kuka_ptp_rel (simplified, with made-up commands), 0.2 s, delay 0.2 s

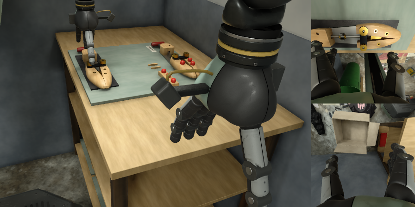R joints 6 120 -20 107 -67 25 15, 375 -569 219, 0 0 -100, 0 100 0, 126, tips 0 -75 145, 23 74 147, 0 74 147, -23 74 147. L joints 112 31 -121 137 -64 -2 -83, 358 145 102, 0 -1 -100, -8 -100 1, 126, tips 0 74 146, 23 -98 134, 0 -74 147, -23 -103 129. Torso joints 746. Base. Camera 181 -767 467, 38 76 -53, 91 -41 6

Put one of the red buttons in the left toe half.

R: PTP_REL {A1 -0.30, A2 -0.02, A3 0.24, A4 -0.17, A5 -0.02, A6 0.05, A7 -0.03}
L: PTP_REL {A1 1.26, A2 -1.04, A3 0.08, A4 -3.69, A5 0.52, A6 2.90, A7 2.17}
L: GRIP(112.2)
L: SET_thumb({thumb_x 0.0, thumb_y -6.9, thumb_z -0.3})
L: SET_middle({middle_x 0.0, middle_y 7.7, middle_z 0.0})
